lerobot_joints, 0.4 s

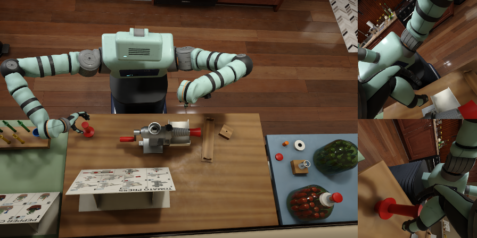R joints 101 104 -88 118 -62 100 2, 380 -272 883, 14 50 -85, -95 31 3, 56, tips 12 5 105, 18 74 105, 4 74 105. L joints 149 75 -93 109 -77 132 33, 378 179 1077, 26 11 -96, 94 19 27, 24, tips 13 -21 104, 17 -57 105, 3 -58 105. Torso joints 113. Base. Camera 895 -32 2173, -37 15 -92, 11 99 12
{"right_j1.pos": 100.8, "right_j2.pos": 103.6, "right_j3.pos": -87.9, "right_j4.pos": 118.1, "right_j5.pos": -61.5, "right_j6.pos": 100.4, "right_j7.pos": 2.5, "right_grip.pos": 70, "right_thumb_x.pos": 12.5, "right_thumb_y.pos": 4.8, "right_thumb_z.pos": 104.5, "right_index_x.pos": 17.5, "right_index_y.pos": 73.6, "right_index_z.pos": 105.0, "right_middle_x.pos": 3.7, "right_middle_y.pos": 73.9, "right_middle_z.pos": 105.0, "left_j1.pos": 149.3, "left_j2.pos": 74.8, "left_j3.pos": -93.3, "left_j4.pos": 109.3, "left_j5.pos": -76.9, "left_j6.pos": 131.6, "left_j7.pos": 33.4, "left_grip.pos": 30, "left_thumb_x.pos": 12.8, "left_thumb_y.pos": -20.7, "left_thumb_z.pos": 104.2, "left_index_x.pos": 17.3, "left_index_y.pos": -57.5, "left_index_z.pos": 104.8, "left_middle_x.pos": 3.4, "left_middle_y.pos": -57.5, "left_middle_z.pos": 105.1, "t1.pos": 112.9, "forward.pos": 0.0, "left.pos": 0.0, "turn_left.pos": 0.0}

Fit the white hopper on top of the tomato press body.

{"right_j1.pos": 104.4, "right_j2.pos": 108.3, "right_j3.pos": -83.0, "right_j4.pos": 115.0, "right_j5.pos": -64.5, "right_j6.pos": 115.0, "right_j7.pos": -1.8, "right_grip.pos": 70, "right_thumb_x.pos": 13.0, "right_thumb_y.pos": 4.1, "right_thumb_z.pos": 104.5, "right_index_x.pos": 17.4, "right_index_y.pos": 72.7, "right_index_z.pos": 105.4, "right_middle_x.pos": 3.8, "right_middle_y.pos": 74.1, "right_middle_z.pos": 105.0, "left_j1.pos": 149.3, "left_j2.pos": 74.8, "left_j3.pos": -93.3, "left_j4.pos": 109.3, "left_j5.pos": -76.9, "left_j6.pos": 131.6, "left_j7.pos": 33.4, "left_grip.pos": 31, "left_thumb_x.pos": 12.8, "left_thumb_y.pos": -20.8, "left_thumb_z.pos": 105.0, "left_index_x.pos": 17.4, "left_index_y.pos": -58.2, "left_index_z.pos": 104.9, "left_middle_x.pos": 3.4, "left_middle_y.pos": -56.9, "left_middle_z.pos": 105.3, "t1.pos": 113.0, "forward.pos": 0.0, "left.pos": 0.0, "turn_left.pos": 0.0}
